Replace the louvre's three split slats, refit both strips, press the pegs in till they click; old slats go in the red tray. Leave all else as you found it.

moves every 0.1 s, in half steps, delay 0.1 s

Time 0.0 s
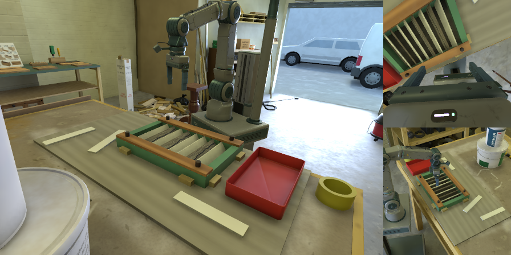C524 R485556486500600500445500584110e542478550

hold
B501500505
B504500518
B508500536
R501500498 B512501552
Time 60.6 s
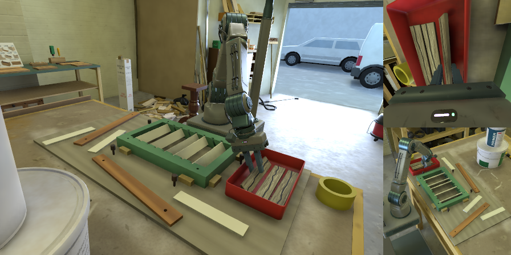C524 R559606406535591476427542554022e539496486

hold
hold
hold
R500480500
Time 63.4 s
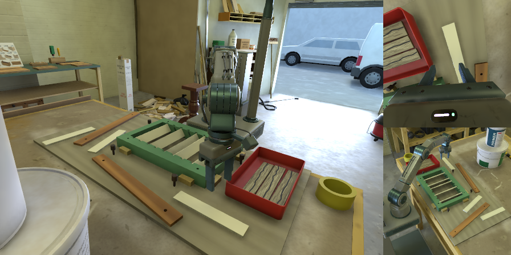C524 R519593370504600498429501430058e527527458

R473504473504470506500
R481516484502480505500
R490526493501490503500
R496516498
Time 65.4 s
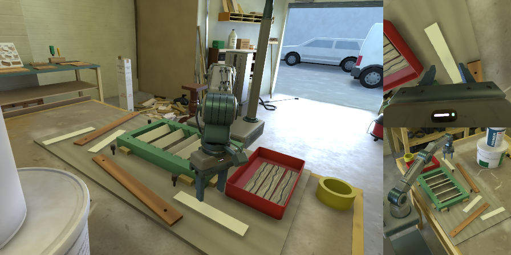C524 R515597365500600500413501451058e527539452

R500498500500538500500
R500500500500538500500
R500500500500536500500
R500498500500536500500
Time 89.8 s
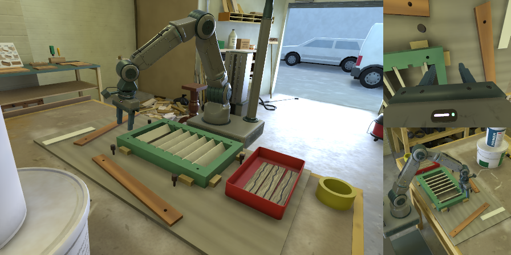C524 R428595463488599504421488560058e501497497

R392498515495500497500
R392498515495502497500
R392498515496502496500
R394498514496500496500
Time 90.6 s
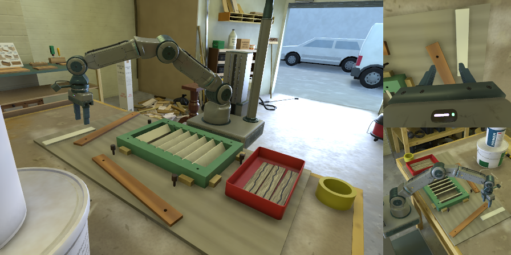C524 R381594470495600496421498562058e465527500

R440504504496500500500
R461518503
R481522502
R494512499
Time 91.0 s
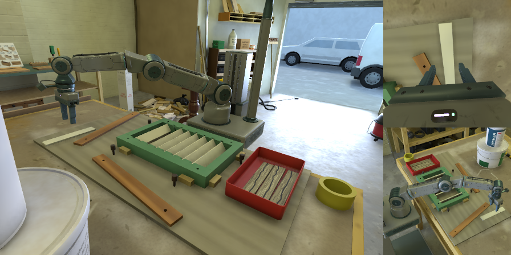C524 R370597472496600494421500562058e456543504

R498502499
hold
hold
R501514498
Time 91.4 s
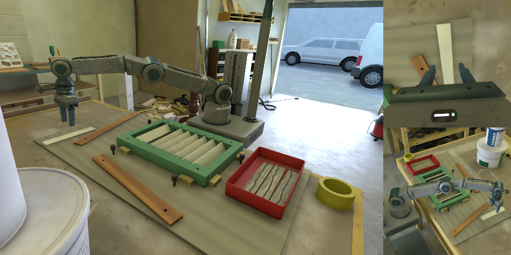C524 R370598471495600494421500562058e455543504

R501530498498500499500
R501552498
R500564500
R500554500
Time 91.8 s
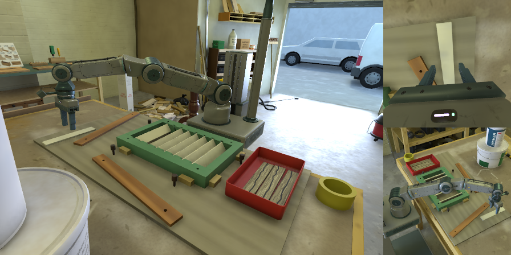C524 R370606471496600493421501562058e455544503

R500534500
R500516500
hold
R500500500
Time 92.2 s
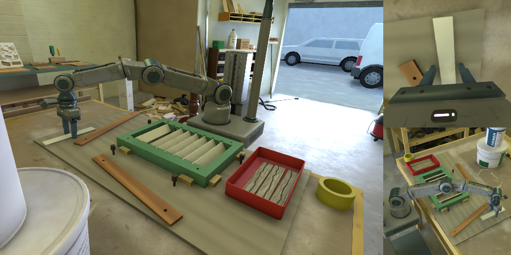C524 R370613471496600493421501562058e455545502

R502498501500500500467
hold
hold
hold
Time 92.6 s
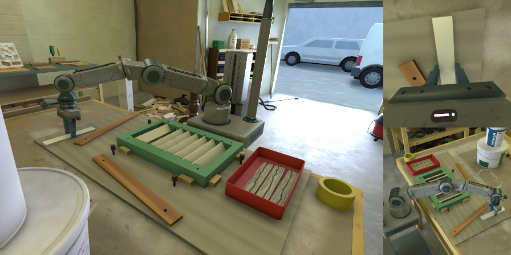C524 R370613471496600493421501562039e455545502

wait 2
R500482500
R500460500
R500430500
R504414500
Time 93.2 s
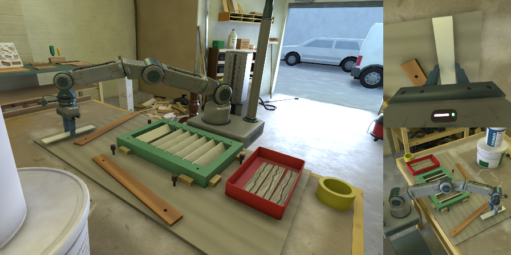C524 R370607471496600493421501562039e456543503

R520422501504500504500
R539444502508498511500
R562468502511498514500
R572488504513500518500e597392466
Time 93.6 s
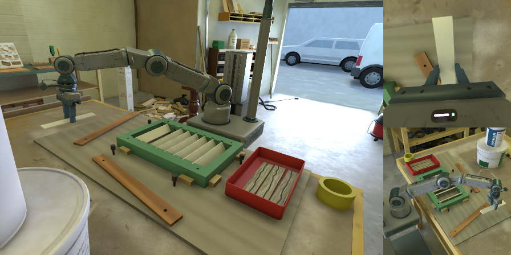C524 R376592471490599497421495561039e467524500

R580498506514500521500e603406464
R591500505518500522500e609416469
R598500504520500523500e612426473
R601500503520498523500e614440474
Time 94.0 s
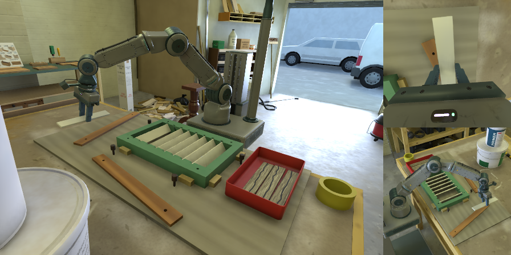C524 R394592472474596508423475559039e490505494

R602502502520498523500
R602500502520500523500
R601498503520500523500
R601498503519500525500
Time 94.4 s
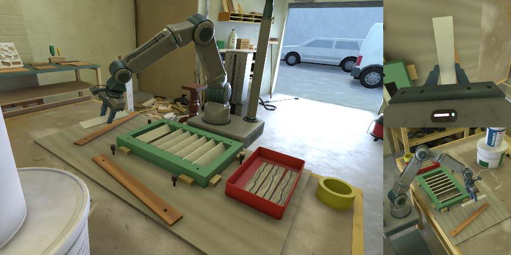C524 R416592472457588520429454553039e515497488

R602498502519500525500
R603498500521502524500
R603498500521502524500
R603498500521500526500
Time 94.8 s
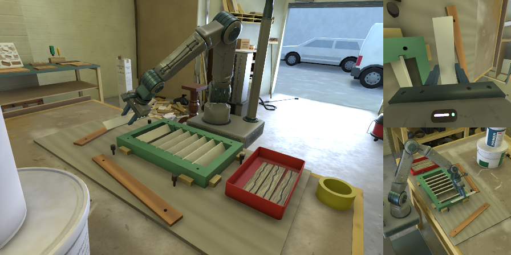C524 R438592473442575532439434545039e541498482

R598500500520500523500
R589506495517500520500
R571516493513500515500
R545526491
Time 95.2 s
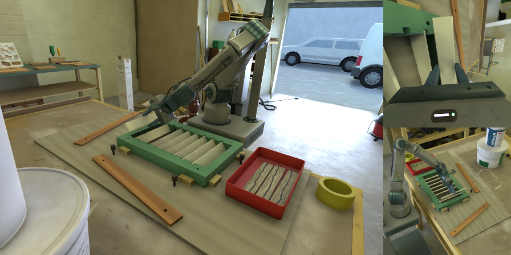C524 R458593473431560540451420535039e564506478

R522524491
R507514495
hold
hold
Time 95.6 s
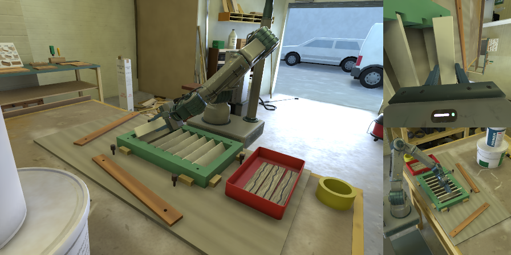C524 R463597472430558541453419534039e566509477

hold
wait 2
R501506498
R504512496499502502500
R510516494
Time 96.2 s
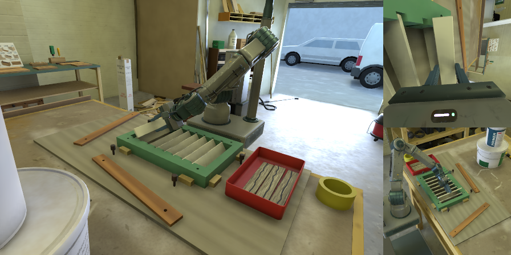C524 R463598471430558541453419534039e567510476

R513516493
R510516494
R508516493
R504510496
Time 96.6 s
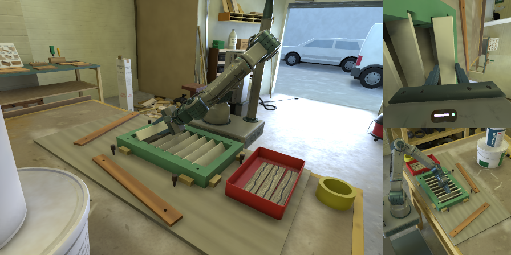C524 R465601470430558542454418535039e568512474

hold
hold
R500500500500500500510
R500500500500500500505
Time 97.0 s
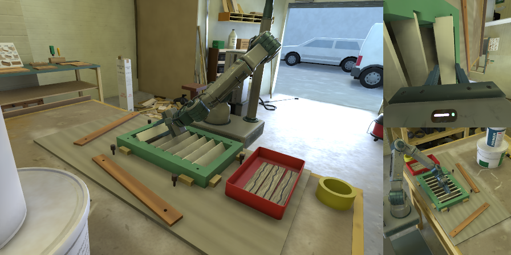C524 R466602469430558542454419535040e568512474

R500502500499500497500
R501504498498500495500
R500504500494500490500
R499508502487498482500
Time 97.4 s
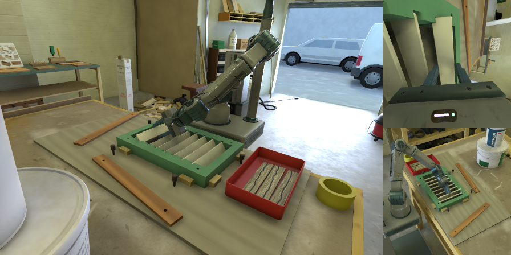C524 R466602469431560541451420536044e566510475

R501512503483498476500
R502512501480500472500
R502512501479500470500
R501510498479500470500
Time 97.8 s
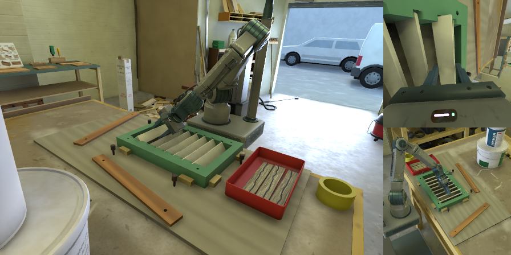C524 R466605469444577531438436545044e552498484

R504508497479500471500
R504504496479500471500
R506500496480500472500
R506494496483500476500
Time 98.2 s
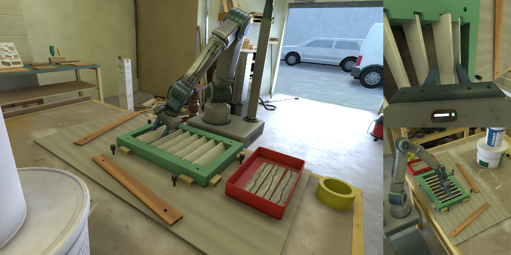C524 R467606469462591518426459553044e538490496

R507486495486500479500
R507484495488500483500
R504488496490500488500
R503494499495500493500
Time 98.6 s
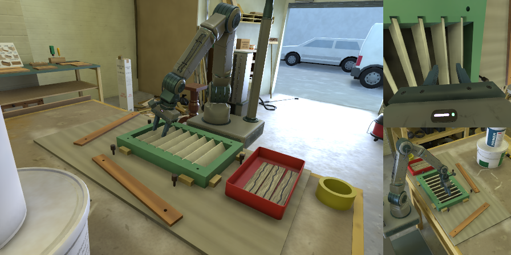C524 R468603467475597508421475557044e531486504

hold
hold
hold
R496482503
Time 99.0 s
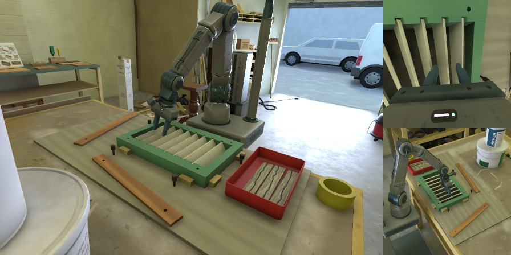C524 R469603467478597507421478557044e531486504

R488466505
R463466520500496496500
R436478535499494493518
R417490546498492490500e459506497
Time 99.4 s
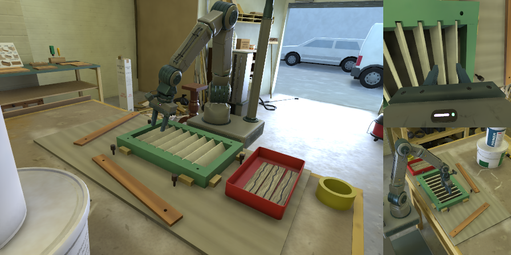C524 R463597470479598506419479555044e528484509

R410498551498490490500e451512487
R406500554499488488500
R404500553499488488500
R404500553498490490500
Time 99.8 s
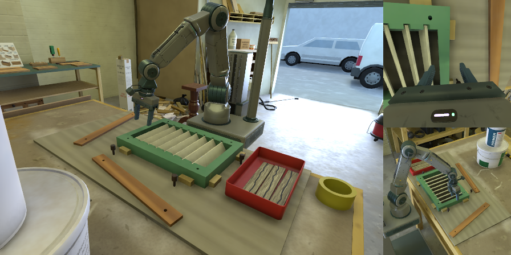C524 R443596481487599504414487549062e515488506

R407500552498490490500
R407500552498488490500
R406500554498488490500
R407502552497490492500
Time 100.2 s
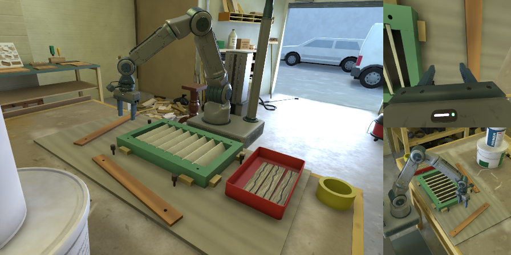C524 R423596492495600501409495542062e498494506

R413506548497490492500e423544502
R438528534498492495500
R466548519499496497500
R487552507
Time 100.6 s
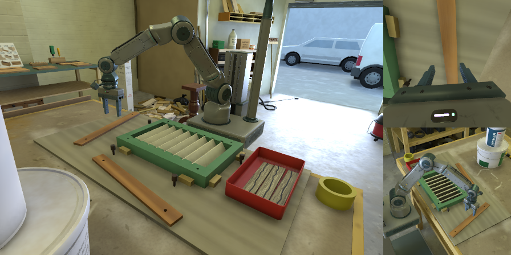C524 R407600501501600499407501536062e484503506

R496544503
R500526500
hold
hold
